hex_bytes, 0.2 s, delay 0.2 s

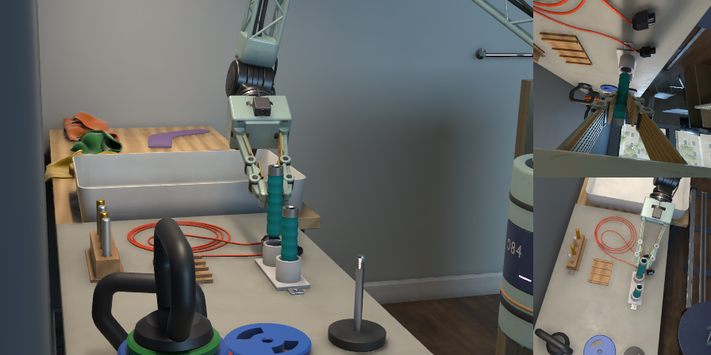R 19 358 1409, 15 49 -86, 98 0 17, 27. Camera 494, 1 23 97, 100 -2 0

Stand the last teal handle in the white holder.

823803816800800800E41
